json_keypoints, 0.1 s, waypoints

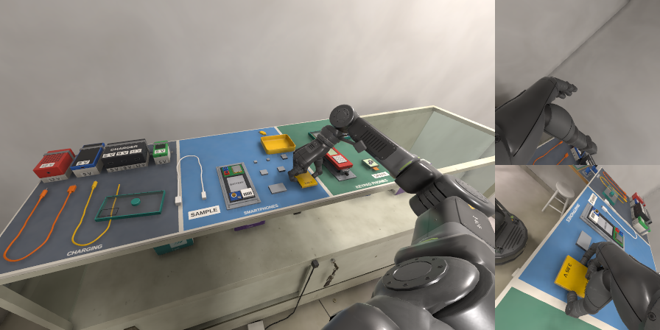R 390 -467 7, -1 -1 -100, 27 96 -1, 34, tips 15 13 111, 16 80 111, 7 44 69, -10 41 61, -21 40 56. L 411 404 377, 80 -59 -1, -59 -80 -5, 96, tips 15 12 123, 21 -106 124, 4 -106 125, -13 -107 122, -28 -104 102. Base. Head -32 39. Camera 64 -46 470, 66 -41 -63, -52 -85 0
{"right": {"points": [391.4, -465.7, 127.0, 382.8, -492.7, 7.4, 397.4, -441.0, 6.7], "thumb": [15.2, 13.2, 111.0], "index": [15.5, 80.0, 111.3], "middle": [6.6, 43.9, 68.8], "ring": [-10.0, 40.6, 61.5], "little": [-20.8, 39.8, 55.7]}, "left": {"points": [314.4, 475.8, 377.4, 376.4, 357.8, 374.1, 445.3, 451.0, 379.3], "thumb": [15.0, 12.0, 123.1], "index": [21.1, -105.7, 124.2], "middle": [4.0, -106.2, 125.3], "ring": [-12.6, -106.9, 121.5], "little": [-28.2, -104.4, 102.2]}, "base": [0.0, 0.0, 0.000], "head": [-0.551, 0.675]}

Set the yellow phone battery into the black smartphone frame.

{"right": {"points": [392.6, -461.7, 137.0, 387.5, -481.6, 17.2, 398.0, -443.6, 16.9], "thumb": [15.3, 17.9, 110.2], "index": [16.1, 75.4, 110.3], "middle": [6.6, 43.9, 65.9], "ring": [-9.9, 41.0, 58.3], "little": [-20.9, 39.7, 53.7]}, "left": {"points": [314.2, 476.3, 377.2, 376.3, 358.4, 373.9, 445.2, 451.6, 379.4]}, "base": [0.4, 0.3, -0.001], "head": [-0.536, 0.673]}
